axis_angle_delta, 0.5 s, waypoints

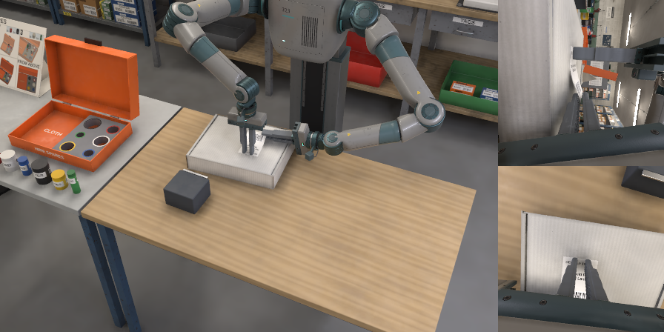R 576 -5 877, 0 0 -100, 9 -100 0, 17. L 481 19 889, 9 -99 -10, 21 -8 97, 8. Base. Camera 1958 737 2183, -66 -35 -66, -45 89 -3

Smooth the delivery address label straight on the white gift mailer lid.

right position: 0.0 0.0 -0.3; rotation: 0.56 0.83 -0.03 0.1; gripper: 1.7
left position: -0.2 2.4 0.3; rotation: 0.92 -0.35 -0.19 0.1; gripper: 0.9
base: 0.0 0.0 0.0
